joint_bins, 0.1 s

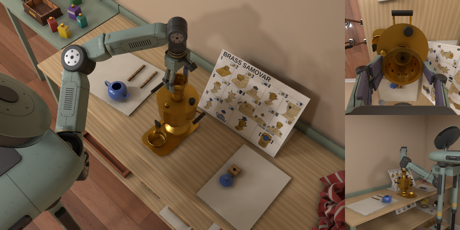R joints -45 119 75 86 61 105 43, 722 -43 310, 0 -1 -100, 100 -2 0, 79. Torso joints 604. Base. Camera 69 -634 1311, 42 40 -81, 68 -73 -1

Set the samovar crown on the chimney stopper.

128 127 128 129 128 127 127 149 128 128 128 128
